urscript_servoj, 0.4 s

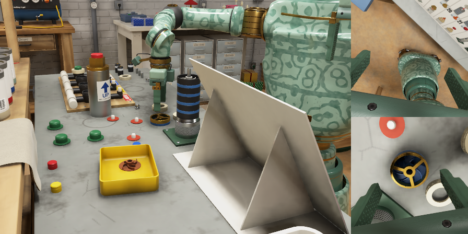R joints 110 68 -106 108 -120 98 -112, 480 -363 70, 0 -1 -100, -84 -54 0, 86. L joints 133 39 -97 88 159 -129 96, 526 220 306, 0 0 -100, 0 -100 0, 110. Torso joints 234. Base. Camera 1263 372 430, -71 -61 -36, -65 76 1
servoj([1.9268, 1.1855, -1.8426, 1.8840, -2.0921, 1.7035, -1.9631]) # right
rq_move(55) # right
servoj([2.3147, 0.6808, -1.6926, 1.5310, 2.7818, -2.2528, 1.6814]) # left
rq_move(0) # left
set_torso([0.234])
set_base([0.000, 0.000, 0.0000])

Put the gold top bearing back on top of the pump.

servoj([1.8822, 1.1840, -1.8461, 1.8796, -2.1008, 1.6494, -1.9375]) # right
servoj([2.3138, 0.6804, -1.6928, 1.5304, 2.7812, -2.2527, 1.6811]) # left
set_base([0.000, 0.000, 0.0002])
